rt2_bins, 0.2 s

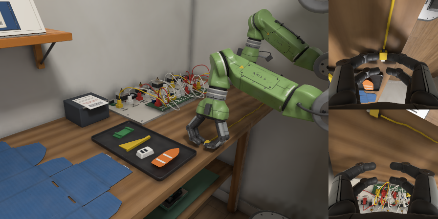R 403 -184 89, 13 11 -99, -34 94 6, 27, tips 19 -22 131, 18 21 131, -18 21 130, -18 -21 131. L 301 258 4, -3 31 -95, -99 -11 0, 14, tips 18 14 131, 18 -16 130, -18 -15 130, -18 14 131. Base. Camera -28 831 416, 60 -69 -41, -75 -66 1

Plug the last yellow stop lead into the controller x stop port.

0 128 128 128 128 128 128 201 128 128 128 128 128 128 128 128 128 128 128 128 128 128 128 128 128 128 234 128 128 128 128 128 128 128 130 128 128 126 128 128 128 128
